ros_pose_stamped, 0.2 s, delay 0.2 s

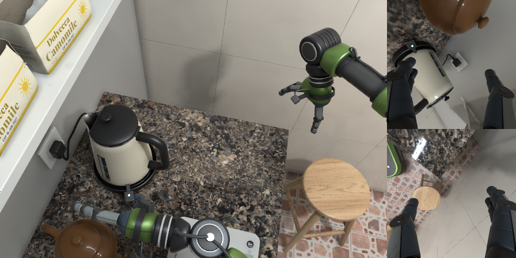R 671 -221 71, 19 0 -98, 98 0 19, 126, tips 0 -75 146, 12 74 147, -12 74 147. L 644 387 178, 79 32 -51, 11 76 64, 126, tips 0 75 145, 12 -74 146, -12 -74 146. Camera 352 380 869, 45 -30 -84, -53 -85 3
right_pose: {position: {x: 0.6709, y: -0.2214, z: 0.0715}, orientation: {x: 0.704, y: 0.704, z: 0.066, w: 0.066}}
right_gripper: {position: 0.1261}
right_thumb: {thumb_x: 0.0000, thumb_y: -0.0749, thumb_z: 0.1456}
right_index: {index_x: 0.0115, index_y: 0.0736, index_z: 0.1467}
right_middle: {middle_x: -0.0115, middle_y: 0.0736, middle_z: 0.1467}
left_pose: {position: {x: 0.6442, y: 0.3872, z: 0.1782}, orientation: {x: 0.199, y: 0.847, z: 0.286, w: 0.401}}
left_gripper: {position: 0.1261}
left_thumb: {thumb_x: 0.0000, thumb_y: 0.0752, thumb_z: 0.1453}
left_index: {index_x: 0.0115, index_y: -0.0743, index_z: 0.1464}
left_middle: {middle_x: -0.0115, middle_y: -0.0740, middle_z: 0.1464}

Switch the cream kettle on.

finished: true
